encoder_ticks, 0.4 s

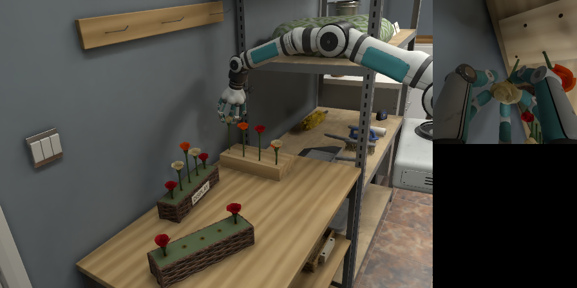R joints 14 61 49 2 52 -120, 836 -186 232, 29 -4 -96, -24 96 -12, 43, tips 0 -30 146, 26 -8 146, 17 23 146, -17 24 146, -29 -9 146. Torso joints 774. Base. Camera 144 1067 744, 48 -78 -40, -87 -49 -8
2208,2744,2607,2073,2645,683,43,0,-30,146,26,-8,146,17,23,146,-17,24,146,-29,-9,146,774,0,0,2048

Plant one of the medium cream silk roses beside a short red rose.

2150,2598,2807,2046,2597,753,28,0,-24,144,21,-7,143,14,19,144,-14,19,144,-21,-7,143,774,0,0,2048
